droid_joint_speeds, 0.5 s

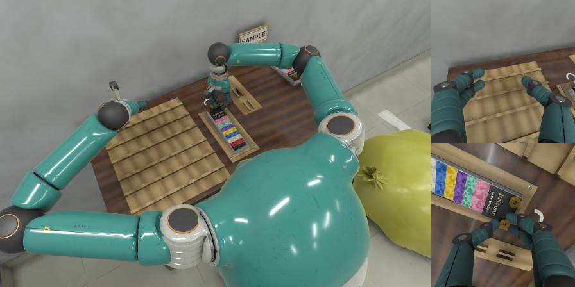R joints 96 53 -60 100 -90 99 -136, 495 -125 61, 0 0 -100, 92 40 0, 11, tips 0 -14 145, 12 13 147, -12 15 146. L joints 94 85 -57 127 -115 62 -33, 558 193 185, 72 -23 -65, -30 -95 0, 63, tips 0 41 146, 12 -40 147, -12 -40 146. Torso joints 430. Base. Camera -96 240 811, 49 -28 -83, -53 -85 -3

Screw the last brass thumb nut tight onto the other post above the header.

[-0.01, -0.02, 0.01, 0.00, -0.02, 0.01, 2.23, 1.00, 0.000, 0.009, -0.003, 0.000, -0.005, -0.003, 0.000, -0.009, -0.003, 0.00, 0.00, 0.00, 0.00, 0.00, 0.00, 0.00, 0.50, 0.000, 0.000, 0.000, 0.000, 0.000, 0.000, 0.000, 0.000, 0.000, 0.000, 0.000, 0.000, 0.000]
